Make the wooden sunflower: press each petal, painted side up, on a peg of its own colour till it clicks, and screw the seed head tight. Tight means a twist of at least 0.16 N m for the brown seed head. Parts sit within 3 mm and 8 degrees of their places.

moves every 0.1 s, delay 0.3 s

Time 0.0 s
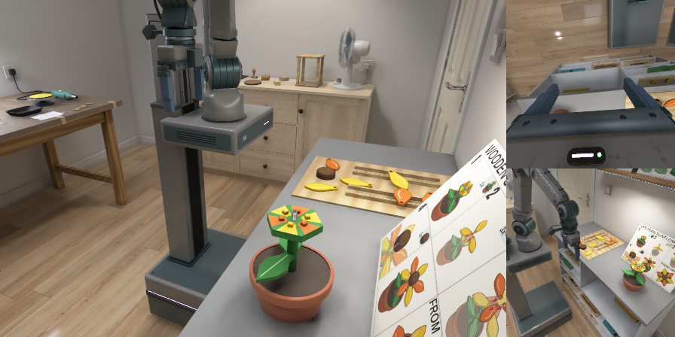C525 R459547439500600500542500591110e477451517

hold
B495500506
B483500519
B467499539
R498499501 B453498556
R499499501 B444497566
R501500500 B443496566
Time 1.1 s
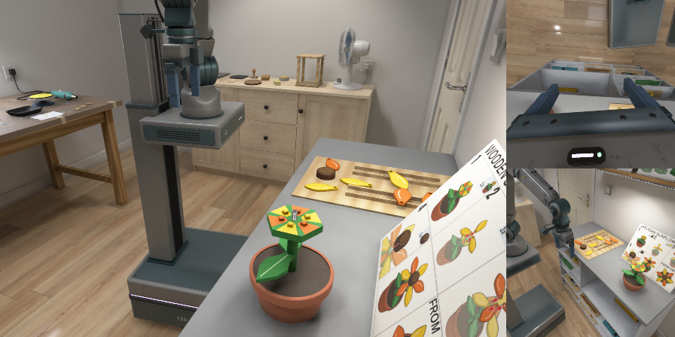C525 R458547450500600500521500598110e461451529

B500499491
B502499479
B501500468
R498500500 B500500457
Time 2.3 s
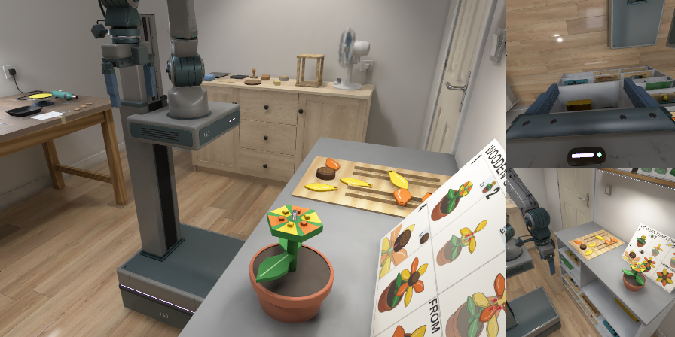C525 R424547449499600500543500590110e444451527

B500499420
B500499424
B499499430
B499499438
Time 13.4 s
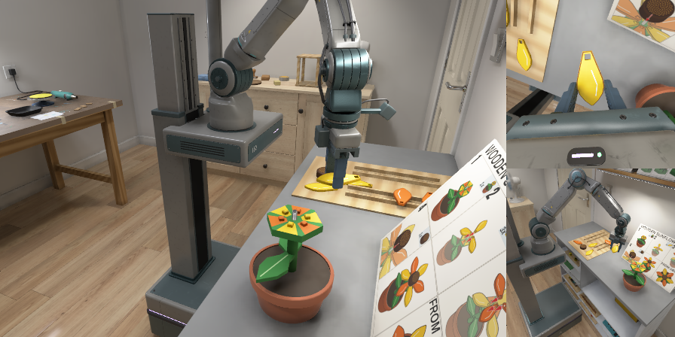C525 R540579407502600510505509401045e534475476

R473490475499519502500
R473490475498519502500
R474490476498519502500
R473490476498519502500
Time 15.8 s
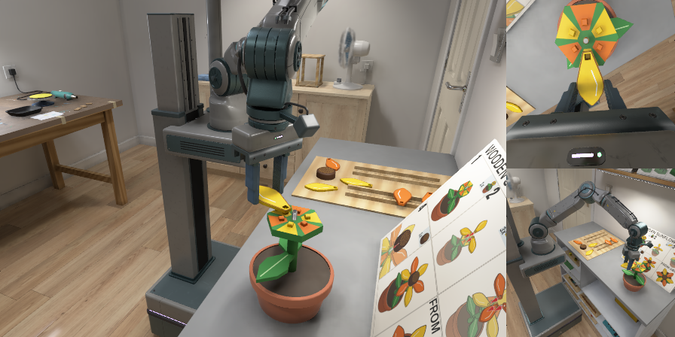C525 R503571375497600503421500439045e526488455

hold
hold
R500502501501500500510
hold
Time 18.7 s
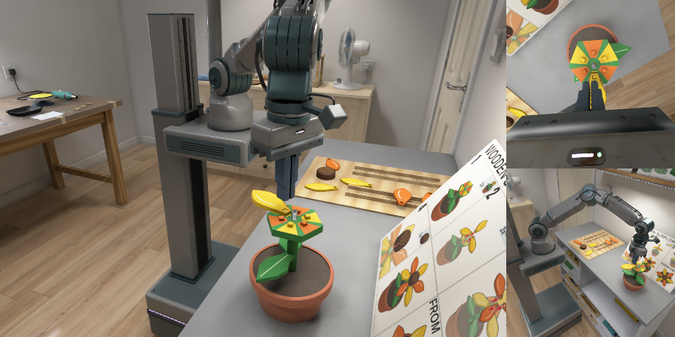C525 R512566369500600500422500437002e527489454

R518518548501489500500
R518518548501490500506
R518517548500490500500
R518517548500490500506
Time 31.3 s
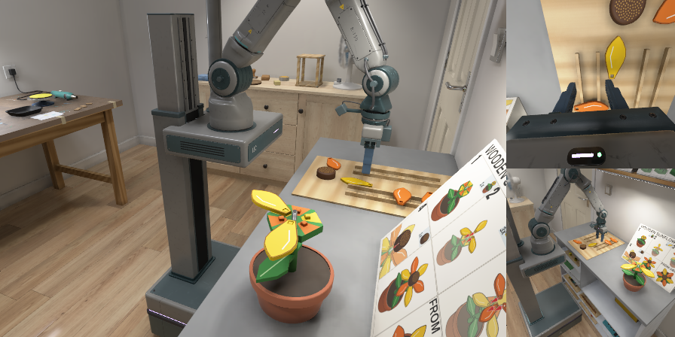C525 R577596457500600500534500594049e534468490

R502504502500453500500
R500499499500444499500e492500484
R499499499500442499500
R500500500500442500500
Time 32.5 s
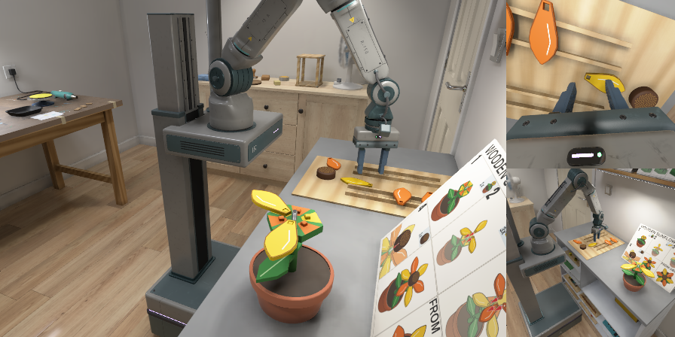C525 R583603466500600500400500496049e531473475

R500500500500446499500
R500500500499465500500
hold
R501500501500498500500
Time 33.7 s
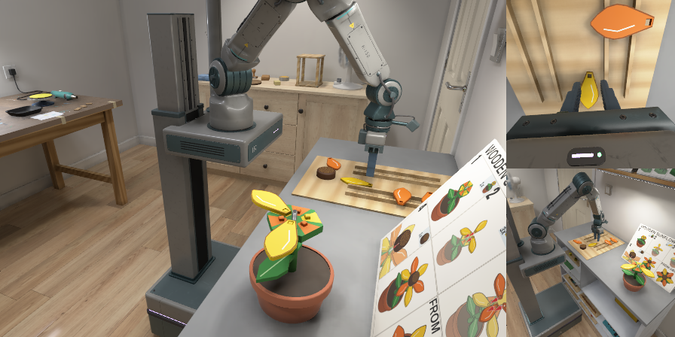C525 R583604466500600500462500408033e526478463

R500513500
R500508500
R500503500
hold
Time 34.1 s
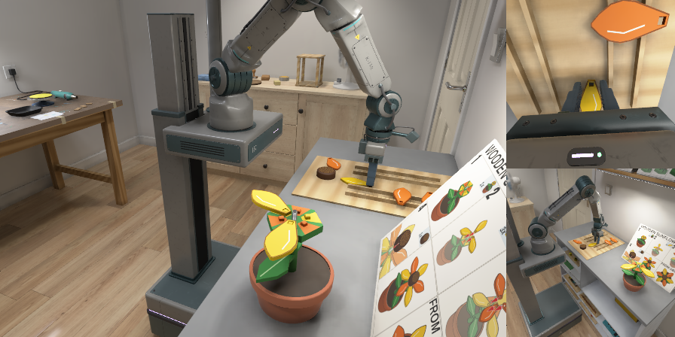C525 R584612466500600500460500409030e531483462

hold
R500500500500500500488
R500499500
hold
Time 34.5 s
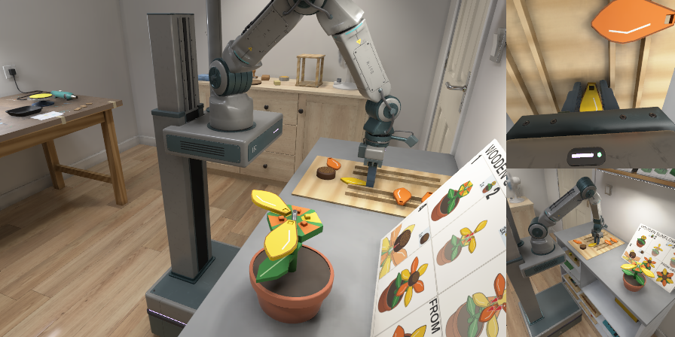C525 R585614466500600500460500409030e532484462

hold
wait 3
R496500502
R491500503
R489500504
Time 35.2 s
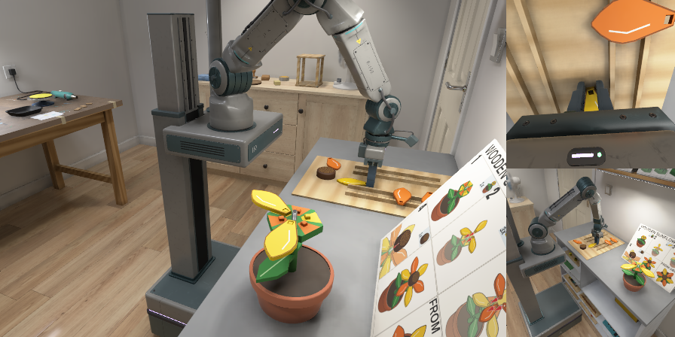C525 R585614466500600500460500409018e532484462

R490499504
R494497503
R497494501500500500508
R497488501
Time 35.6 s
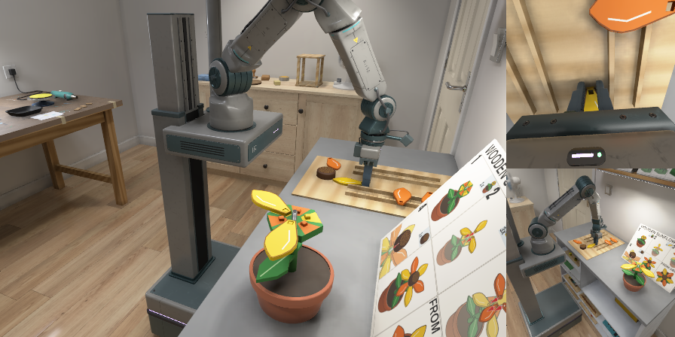C525 R581613467500600500460500409018e531483463

R495484502500501500500
R496488502500506500500
R498495501500512500500
R499500500501517500500
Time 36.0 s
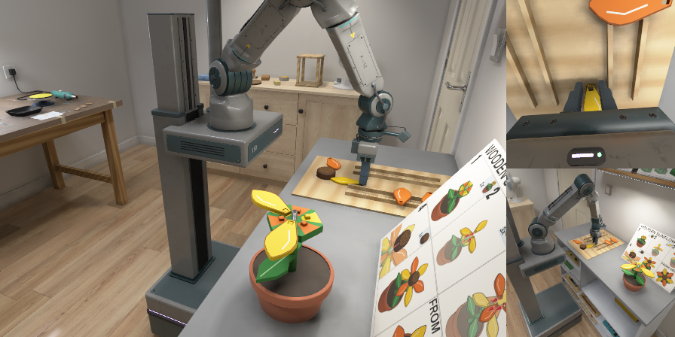C525 R580610468500600500459500409026e529480464

R499500500501519500500
R498500501500520500503
R499499501500520500500
R498499501500520500500
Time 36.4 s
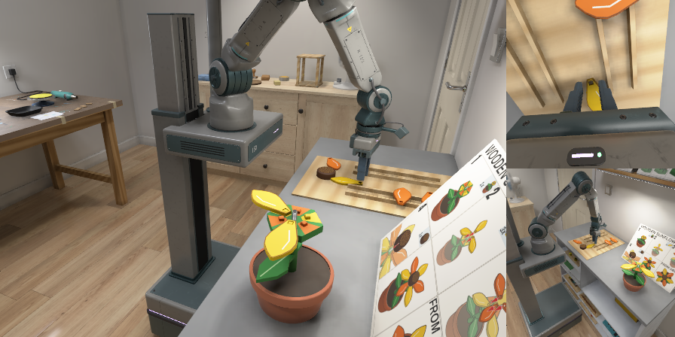C525 R579608468500600500443500418026e527477466

R498499500500520500500
R498500501500519501500
R499500501500519501500
R499500500500520500500
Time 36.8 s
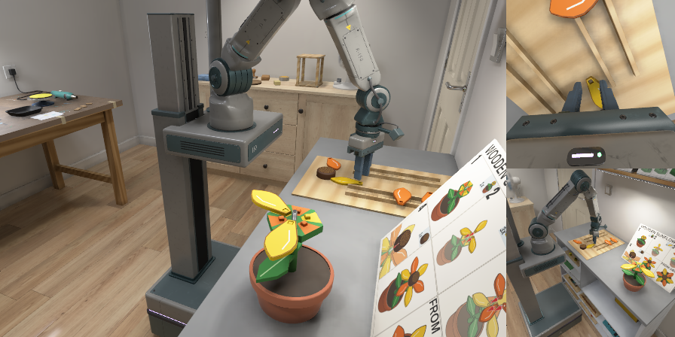C525 R578608469500600500422500437029e528476469

R498499501500520500503
R498499501500519500500
R499499501500519500500
R499500500500520500500
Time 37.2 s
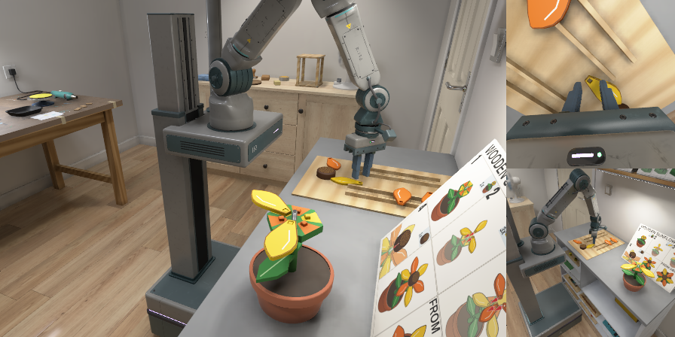C525 R577608469500600500408500462030e530475472

R499500501500520500500
R498500500500520500500
R498499501500519500500
R498499501500519500500
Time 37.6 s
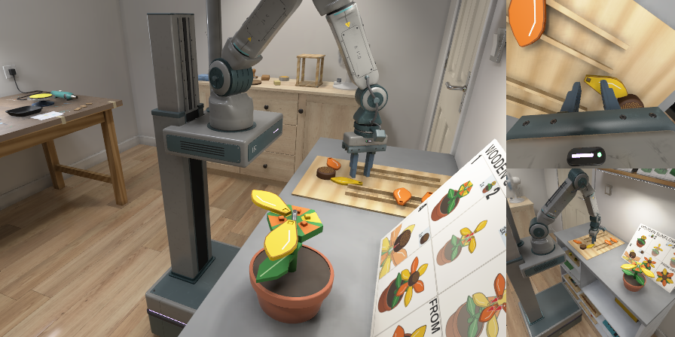C525 R577607469500600500401500489032e531473475

R499499501500520500503
R499500500500520500500
R498500500501520500500e504498509
R498500501501519500500
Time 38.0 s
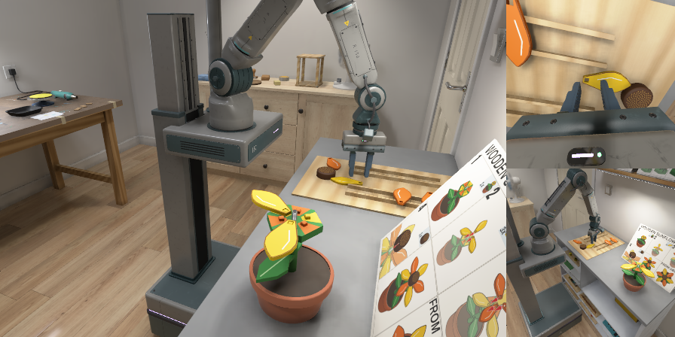C525 R576607469500600500401500517032e532472478

R499499501500519500500
R499499501500520500500
R498499501500520500500
R498500500500519501503
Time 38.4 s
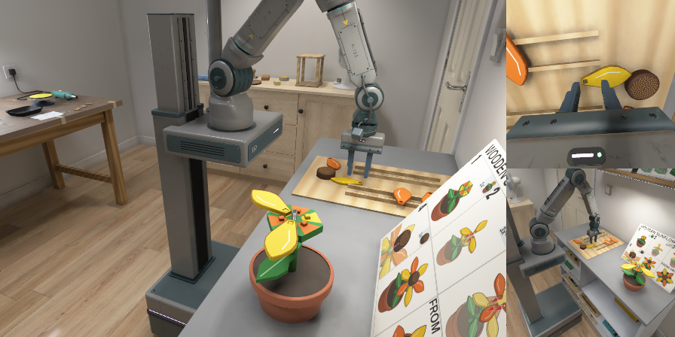C525 R575607470500600500410500544035e533471481

R499500500500519501500
R499500500500520500500
R498499501500520500500
R498499501500520500500
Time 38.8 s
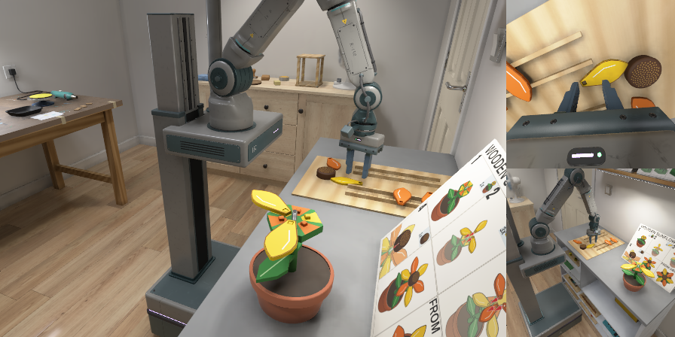C525 R575607470500600500426500568038e535471485

R499499501500519500500
R499500501500519500500
R498500500500520500503
R498500500500520500500
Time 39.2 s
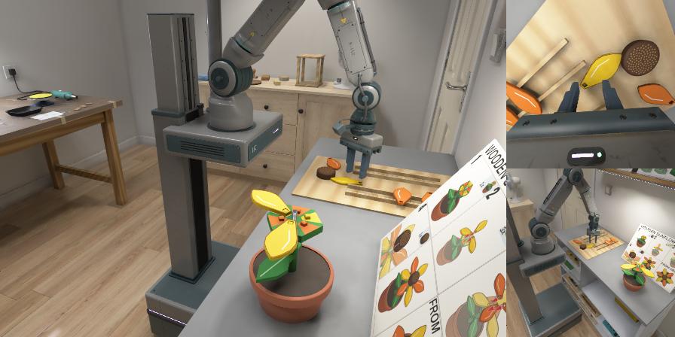C525 R574606470500600500449500586038e536470487

R498499500500520500500
R499499501501519500500
R499500501501519500500
R499500501500519500500
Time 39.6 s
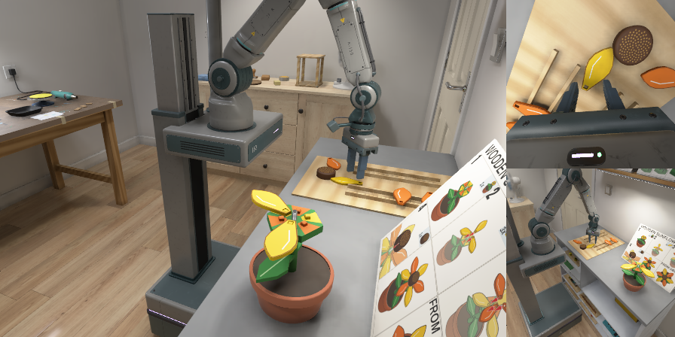C525 R574606470500600500475500597041e536470490

R498500501500518500500
R499499501500512500500
hold
hold
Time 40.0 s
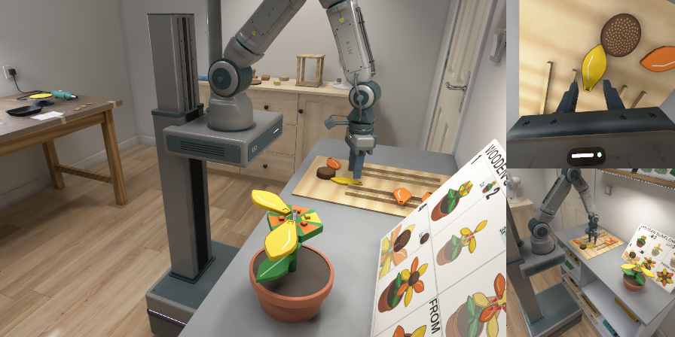C525 R573606471500600500503500600041e537470492

hold
R499500500500508500500
R499500500500516500503
R499500501500519500500
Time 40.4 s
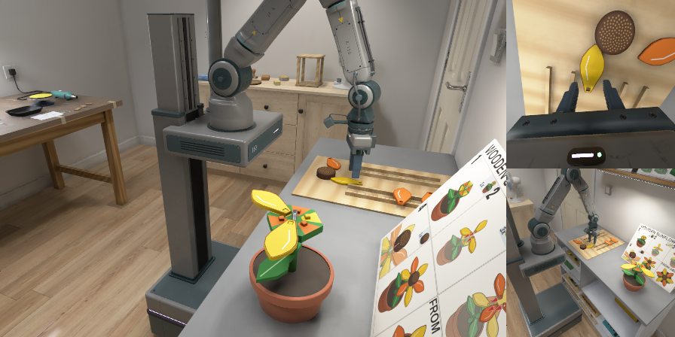C525 R573606471500600500510500599041e538469493

R499499500500520501500
R498499500500520501500
R498499500500520500504
R498500501500519500500
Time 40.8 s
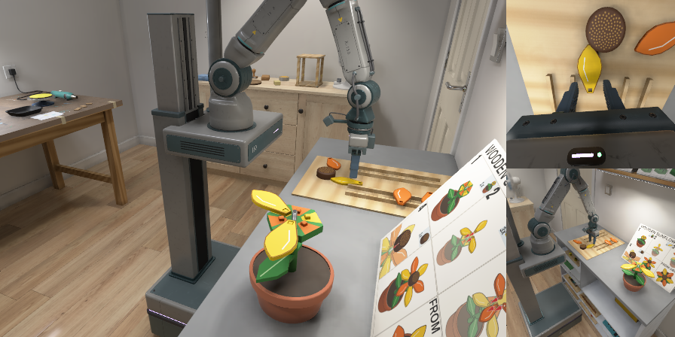C525 R573606471500600500531500595041e538469495

R499500501500520500500
R499500501501520500500
R498499501501520500500
R498499500500519500500
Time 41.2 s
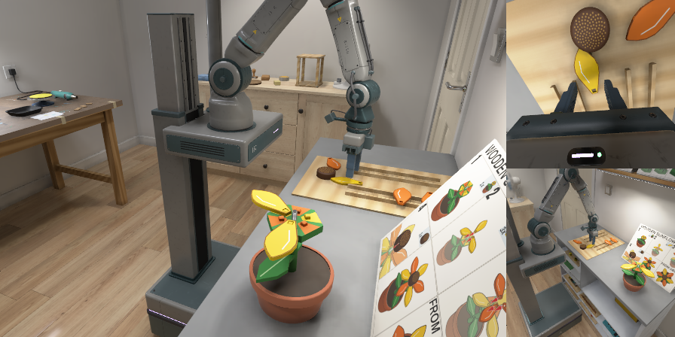C525 R572606471500600500556500583045e539469498

R499500501500519500503
R499500501500520500500
R498500500500520500500
R498499501500519500500
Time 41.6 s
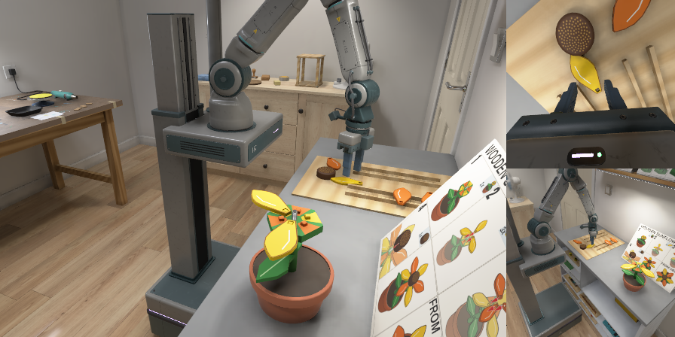C525 R571605471500600500577500563045e540469500

R498500501500519501500
R499500501500520501500
R499500500500520500503
R498499500500520500500
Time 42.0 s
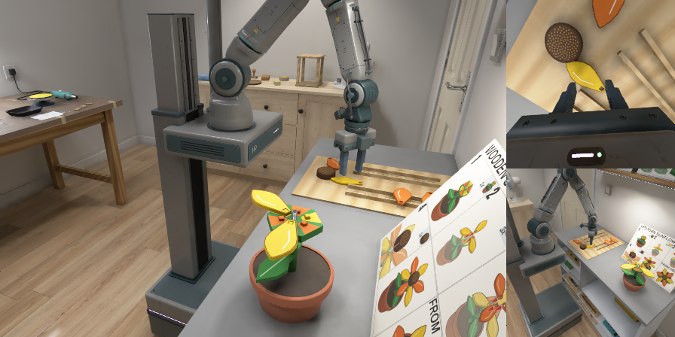C525 R571605471500600500592500539048e541470502

R498499500500519500500
R499499501500519500500
R499500501500520500500
R498500501500520500500
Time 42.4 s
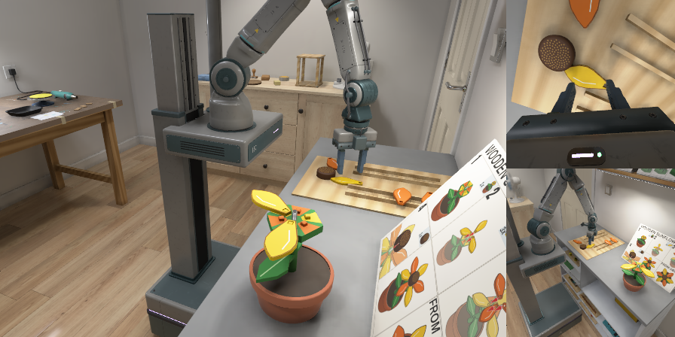C525 R570605471500600500599500511051e542470505

R498500500500519500500
R499499500500519500500
R499499501501520500503
R498500501500520500500
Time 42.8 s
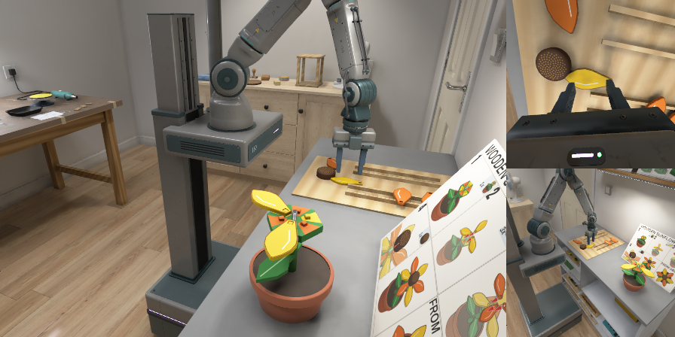C525 R569605472500600500598500483051e543470508

R498500501500520500500
R498499500500520500500e505503511
R499499500501519501500
R499500500500519501500
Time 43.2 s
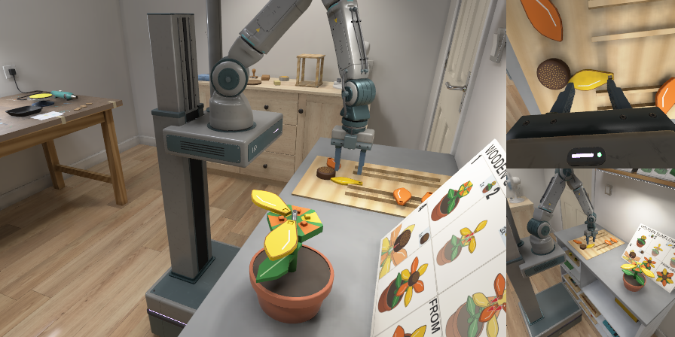C525 R569605472500600500590500456054e544471511

R499500501500519500503
R498500501500520500500
R498499500500520500500
R499500500500520500500
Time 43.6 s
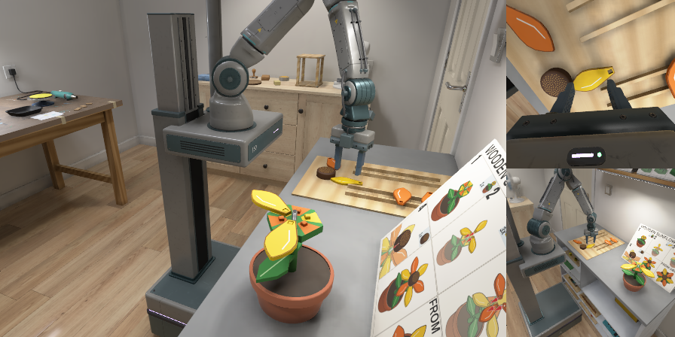C525 R568604472500600500574500432055e546472515

R498500501500519500500
R498500501500519500500
R499499500500520500500
R499499500500520501500
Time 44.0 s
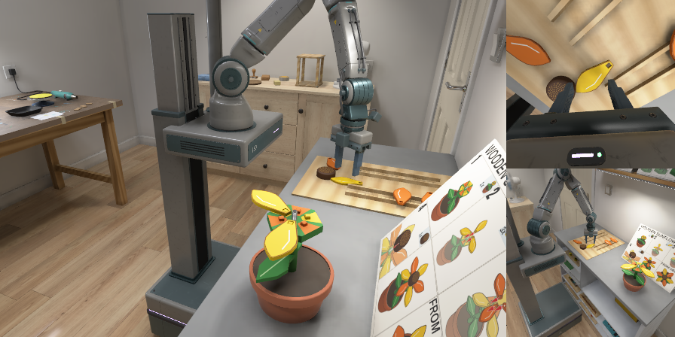C525 R568604472500600500551500414057e547473518

R498499500500520501503
R498500501500519500500
R498500501500519500500
R498500501500520500500
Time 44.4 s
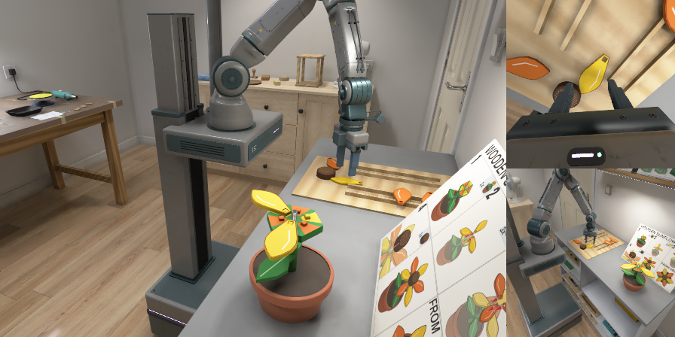C525 R567604473500600500525500403057e548474521

R499500501500520500500
R499499500500520500500
R499499500500519500500
R498500501500516500500
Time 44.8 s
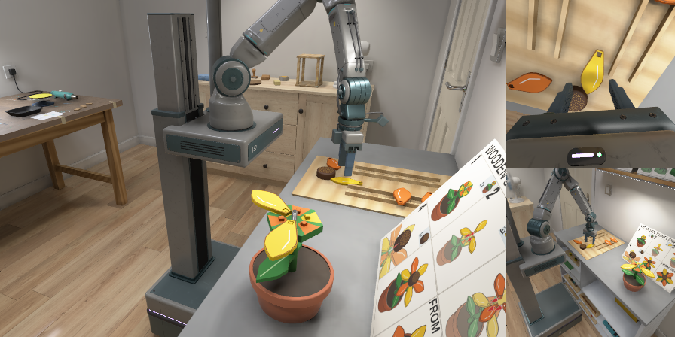C525 R566604473500600500497500400060e549475523

R498500500500513500500
hold
R500500500500503500500
hold
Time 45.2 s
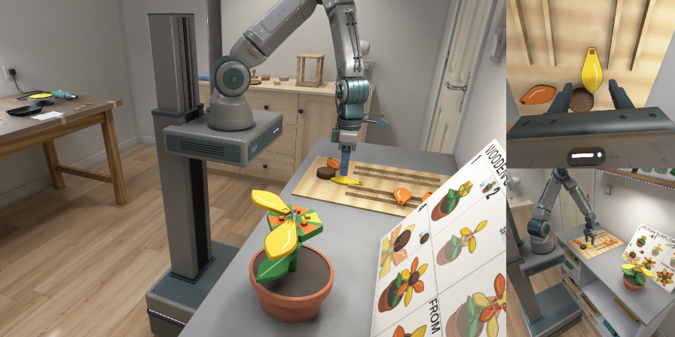C525 R566604473500600500472500404060e550476526

hold
R501511499501501500500
R502521498501502500500
R502524498
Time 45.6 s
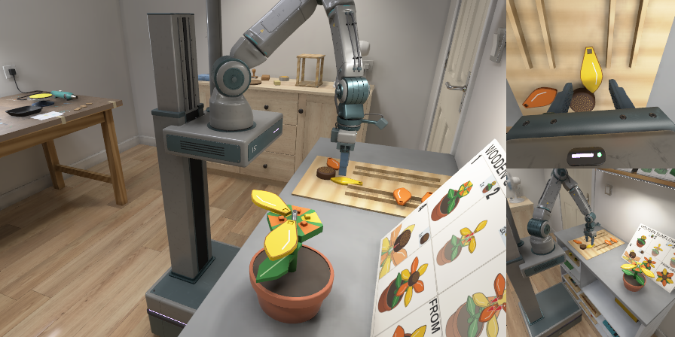C525 R566604473500600500467500406060e550477527

R500519500
R499511501
R500504500500500500472
hold
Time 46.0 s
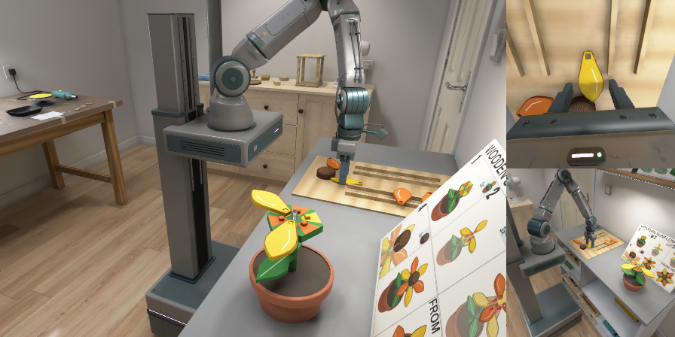C525 R566611472500600501465501406060e554481523

hold
R500499500500500500500
hold
hold
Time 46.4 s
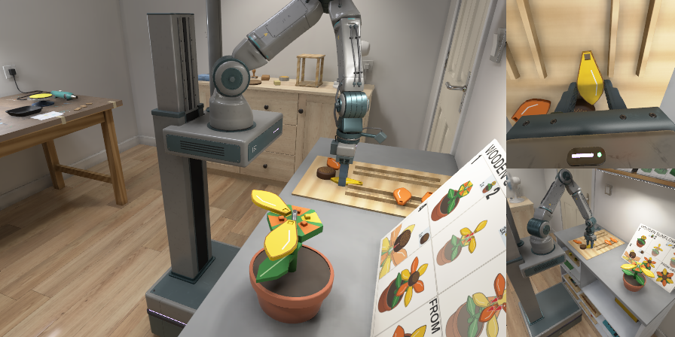C525 R566613473500600500465500406045e556483522

R500500500
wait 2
R499486497500495500500e493492506
R498473494500489500500
R496472488500484499500
R494481482500481500500
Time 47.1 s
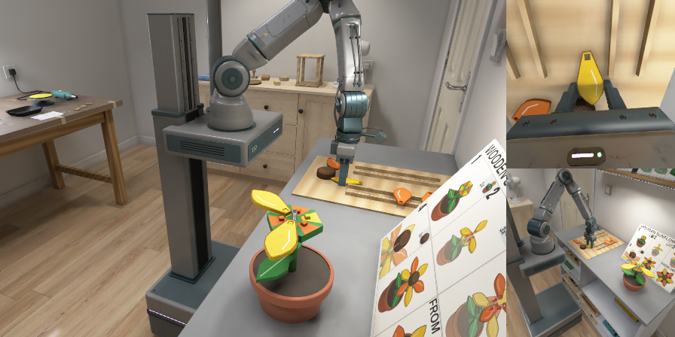C525 R566613473500600500466500406045e556482522

R494488479500480500500
R494490479499480500500
R494490479499480499500
R494489478500480499500
